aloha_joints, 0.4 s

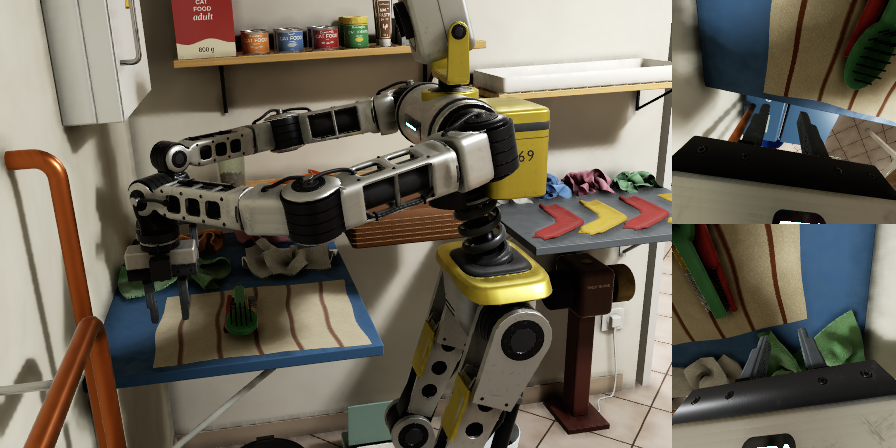R joints 80 20 -80 59 78 -91 -52, 571 -141 98, 0 0 -100, 100 1 0, 39. L joints 79 19 -79 58 77 -91 -52, 573 142 98, 0 0 -100, -100 -2 0, 39. Torso joints 444. Base. Camera 418 1219 588, -12 -94 -31, -99 14 -5
[1.381, 0.338, -1.378, 1.012, 1.352, -1.587, -0.900, 0.36, 1.388, 0.344, -1.395, 1.029, 1.366, -1.580, -0.913, 0.36, 0.444, 0.000, 0.000, 0.000]

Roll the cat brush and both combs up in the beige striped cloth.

[1.343, 0.234, -1.390, 0.861, 1.322, -1.524, -0.943, 0.33, 1.350, 0.260, -1.405, 0.874, 1.338, -1.517, -0.981, 0.33, 0.444, 0.000, 0.000, 0.000]
